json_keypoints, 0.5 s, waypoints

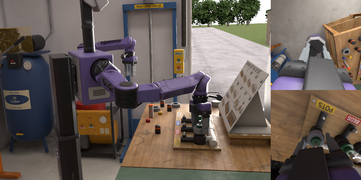R 395 -525 74, 0 0 -100, -1 100 0, 67. L 390 309 187, 0 0 -100, 50 -87 0, 41. Base. Camera -308 -1578 553, 35 91 -23, 93 -37 -4
{"right": {"points": [395.3, -524.2, 194.2, 395.7, -568.3, 74.4, 394.4, -481.1, 74.0]}, "left": {"points": [390.0, 309.2, 306.5, 405.0, 282.9, 186.4, 374.2, 336.0, 186.7]}, "base": [0.0, 0.0, 0.000]}

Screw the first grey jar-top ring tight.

{"right": {"points": [395.3, -524.2, 194.0, 396.4, -548.2, 74.1, 393.4, -501.1, 73.9]}, "left": {"points": [390.0, 309.3, 306.3, 405.0, 283.1, 186.2, 374.2, 336.2, 186.5]}}
